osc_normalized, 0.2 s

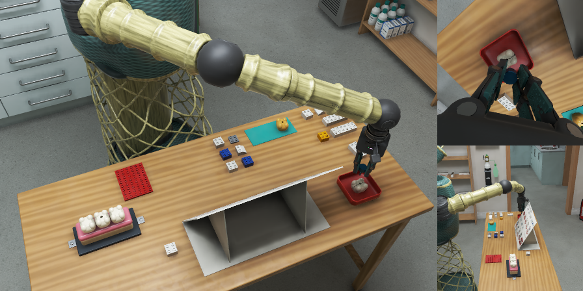R 877 215 113, 3 1 -100, -92 -40 -3, 22. Base. Camera 1195 -675 1204, -48 42 -77, 65 76 1

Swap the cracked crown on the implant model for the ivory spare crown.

[-0.274, 0.015, 0.083, 0.079, -0.084, 0.022, 0.79, 0.000, 0.000, 0.000]
